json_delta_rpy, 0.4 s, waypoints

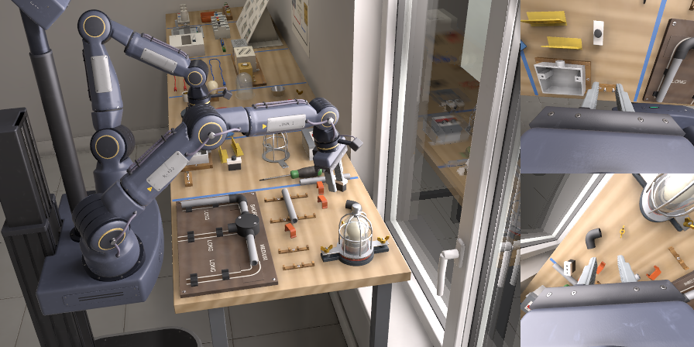R 677 -47 125, 18 4 -98, -61 -77 -15, 38. L 331 273 135, 0 -1 -100, 0 -100 1, 31. Base. Camera 324 -1424 1023, 9 85 -52, 99 -14 -6

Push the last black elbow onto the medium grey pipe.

{"right": {"position": {"x": 42.7, "y": 33.5, "z": -37.0}, "rotation": {"roll": -1.2, "pitch": -2.7, "yaw": 7.9}, "grip": 0.37}, "left": {"position": {"x": 0.6, "y": 4.8, "z": -4.2}, "rotation": {"roll": 0.3, "pitch": 0.0, "yaw": 0.0}}}
